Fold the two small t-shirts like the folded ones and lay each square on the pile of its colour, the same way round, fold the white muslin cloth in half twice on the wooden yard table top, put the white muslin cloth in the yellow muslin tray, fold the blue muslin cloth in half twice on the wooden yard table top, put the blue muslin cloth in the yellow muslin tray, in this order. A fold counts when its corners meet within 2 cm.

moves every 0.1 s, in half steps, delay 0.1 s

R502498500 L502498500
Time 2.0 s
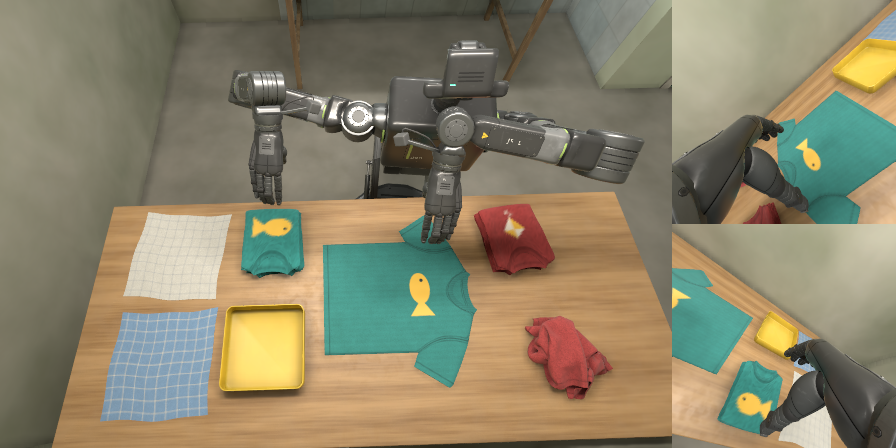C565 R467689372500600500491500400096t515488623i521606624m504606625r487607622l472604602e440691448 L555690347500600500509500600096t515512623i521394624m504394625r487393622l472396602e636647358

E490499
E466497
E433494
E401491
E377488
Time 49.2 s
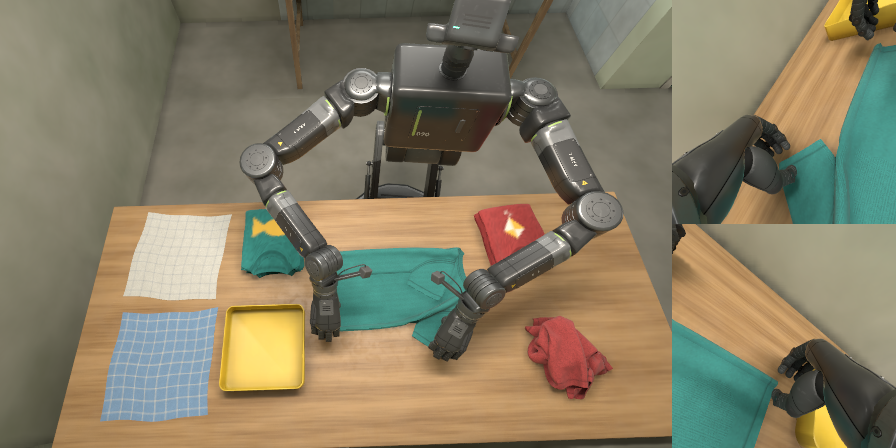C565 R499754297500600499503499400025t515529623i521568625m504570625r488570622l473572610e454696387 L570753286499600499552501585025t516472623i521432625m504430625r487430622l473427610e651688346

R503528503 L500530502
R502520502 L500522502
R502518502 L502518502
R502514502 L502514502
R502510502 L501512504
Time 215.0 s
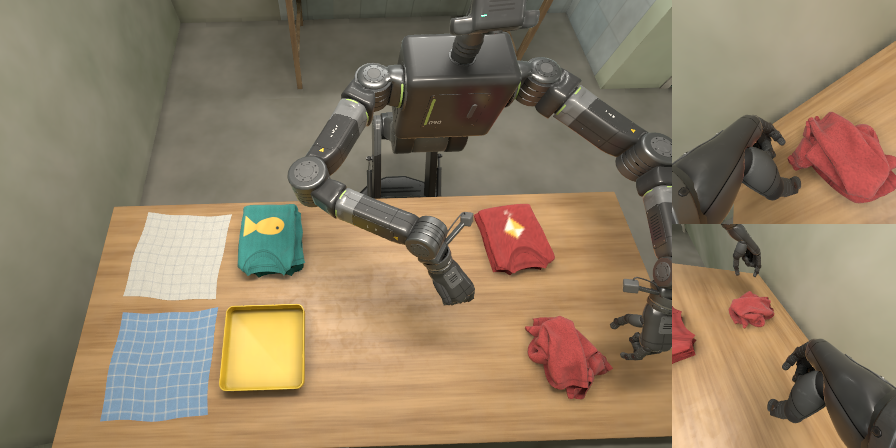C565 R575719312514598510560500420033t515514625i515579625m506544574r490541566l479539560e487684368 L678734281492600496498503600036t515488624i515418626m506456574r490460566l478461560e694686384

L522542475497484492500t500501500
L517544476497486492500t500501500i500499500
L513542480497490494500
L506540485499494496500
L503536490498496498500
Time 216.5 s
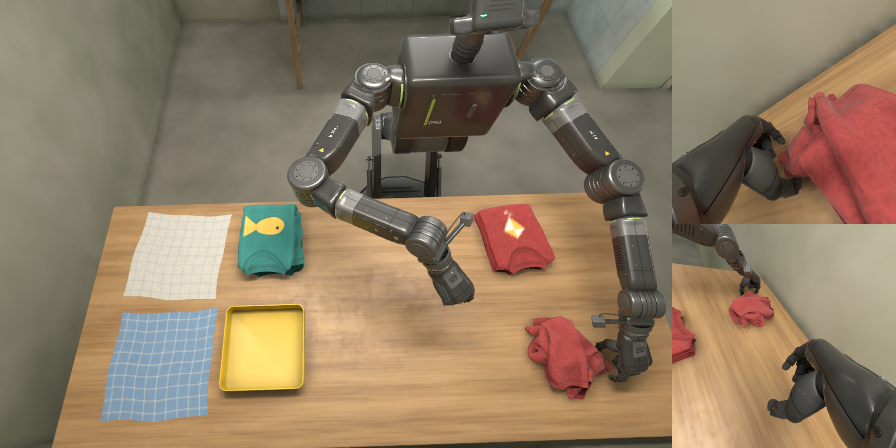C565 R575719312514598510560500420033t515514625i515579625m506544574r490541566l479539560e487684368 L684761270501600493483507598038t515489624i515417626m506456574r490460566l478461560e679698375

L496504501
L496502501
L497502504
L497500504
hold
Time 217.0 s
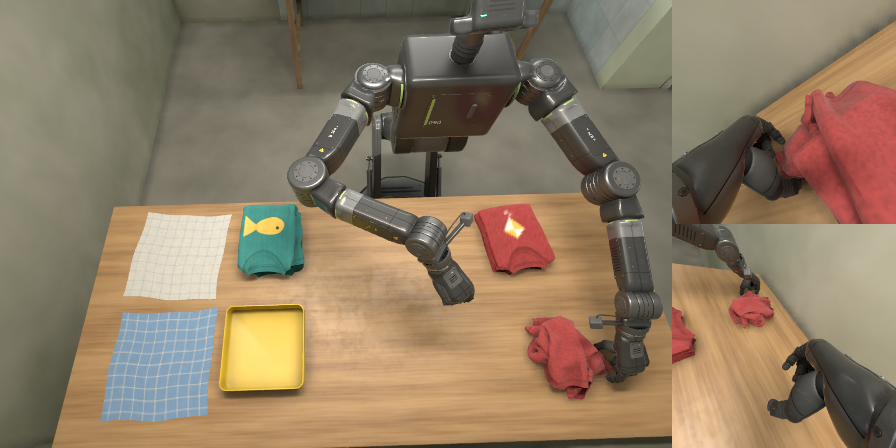C565 R575719312514598510560500420033t515514625i515579625m506544574r490541566l479539560e487684368 L683763270501600493483507598038t515489624i515417626m506456574r490460566l478461560e678699374

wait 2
Lt501495500i501505500m500501499l501500499
Lt501490499i501510499m500500497r500500497l501500497
Lt501484498i501515498m500500497
Lt501484498i501514498m500500497r500500497l501500497
Lt499506501i499494501m500500503r500500502l500500502
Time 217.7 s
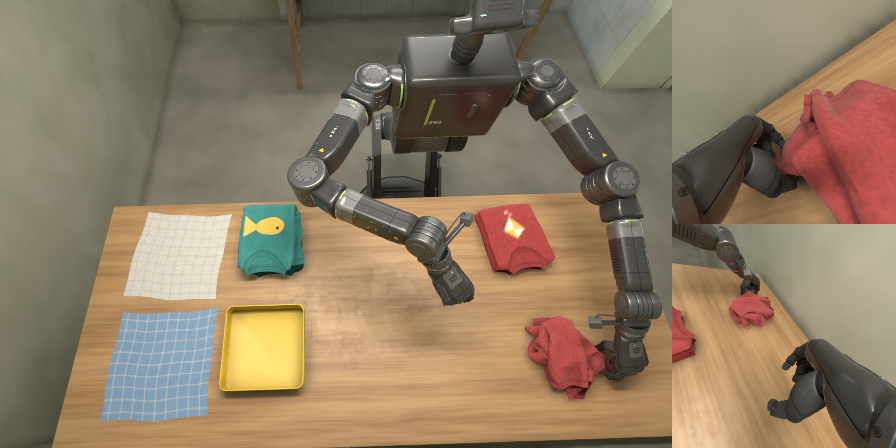C565 R575719312514598510560500420033t515514625i515579625m506544574r490541566l479539560e487684368 L683763270501600493483507598020t516477623i516429624m507456571r490460563l479461557e678699374

Lr500500502l500500502
hold
Lt500508500r500500501l500500501
Lr500500501
Lt500505500
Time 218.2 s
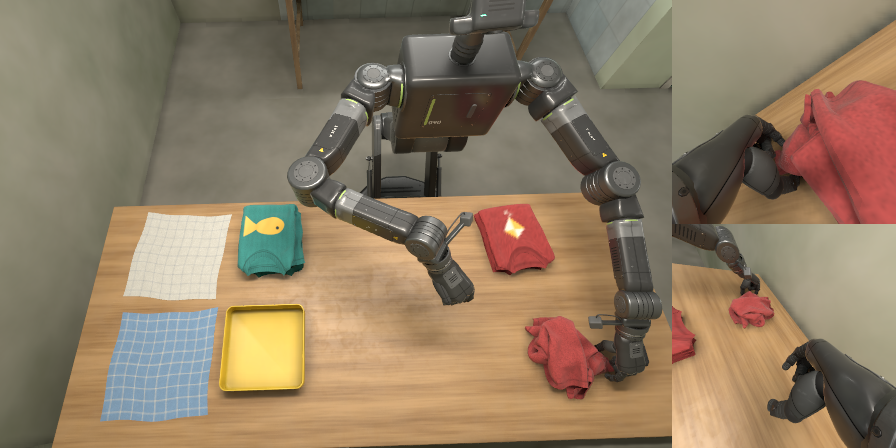C565 R575719312514598510560500420033t515514625i515579625m506544574r490541566l479539560e487684368 L683763270501600493483507598031t515485624i515421626m506456575r490460565l479461559e678699374

hold
Lt500499500i500502499
Lt501493500i501506499m500500498r500500499l500500499
Lt501487499i501511499m500500497r500500497l500500497
Lt501484498i501513498m500500497l501500497
Lt501485498i501512498m500500497r500500497l501499497
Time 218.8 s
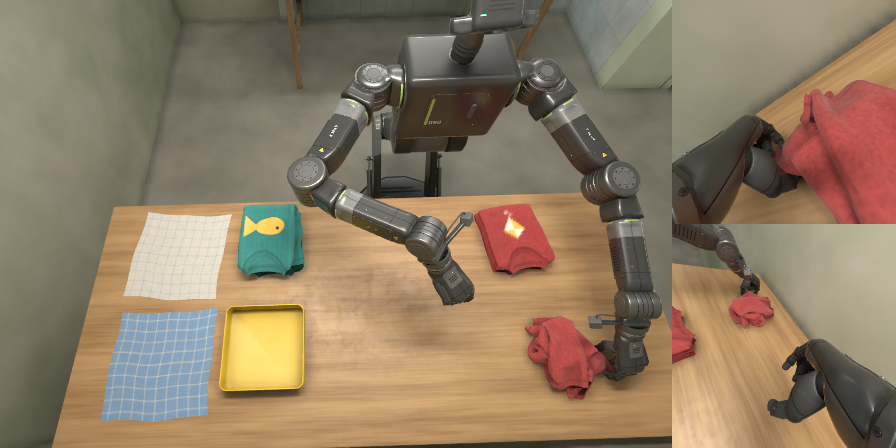C565 R575719312514598510560500420033t515514625i515579625m506544574r490541566l479539560e487684368 L683763270501600493483507598021t516478624i516429625m507456572r490460564l478461558e678699374

Lt499507501i499493501m500500502r500500502l500500502
Lt499511502m500500502r500500502l500500502
Lr500499503
Lt500507500m500500501r500500502l500500502
Lt500505500
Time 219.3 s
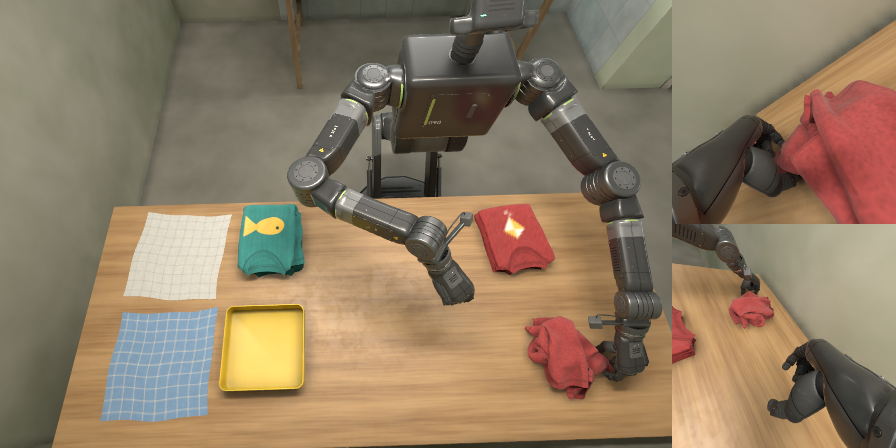C565 R575719312514598510560500420033t515514625i515579625m506544574r490541566l479539560e487684368 L683763270501600493483507598024t515480624i515425625m507456573r490460565l479461558e678699374

Ll500500501
hold
Lt500500501i500501500
Lt500495500i500505500r500500499l500500499
Lt501489499i501510499m500500497r500500497l501500497
Lt501484497i502514497
Lt501486497i502512497m500500497r500500497l501499497
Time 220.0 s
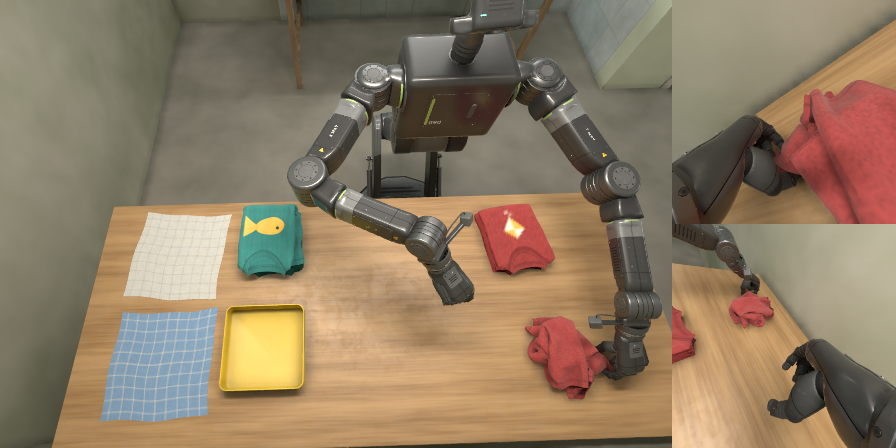C565 R574719312514598510560500420033t515514625i515579625m506544574r490541566l479539560e487684368 L683763270501600493483507598016t515476624i516432625m507456572r490460564l479461558e678699374

Lt499506501i499494501m500500502r500500502l500500502
Lt499506502i498494502m500500503
Lt500500501i499500501m500500502r500499501l500500501
L499498504t501490498i501510498m500500497r500500497l500500497
Lt501491498l501500497
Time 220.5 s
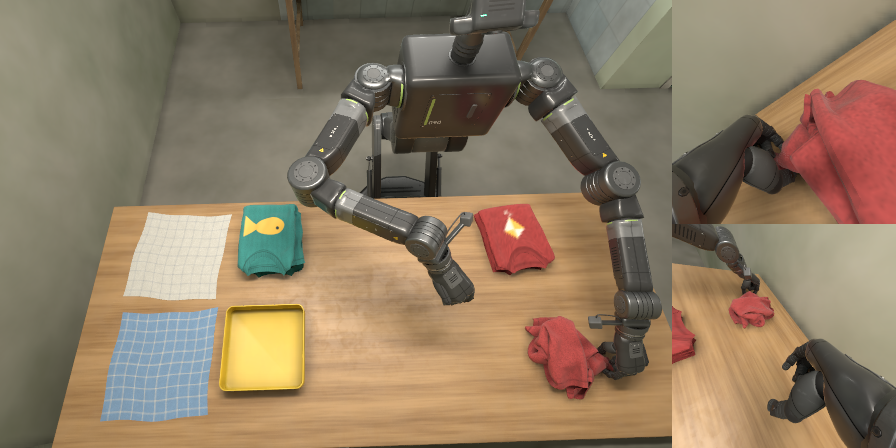C565 R575719312514598510560500420033t515514625i515579625m506544574r490541566l479539560e487684368 L683763270501600493483507598011t515471624i515435625m507456573r490460565l479461558e678699374

Lt500491498i501509498m500500497r500500497
Lt500496499i500504499m500500497r500500497l501499498
Lt500494499i500506499m500500497l500500498
Lt500494499i501506499m500500497r499500497l500500498
L498498502t500493498i501506498m500500497r499500497l500500498
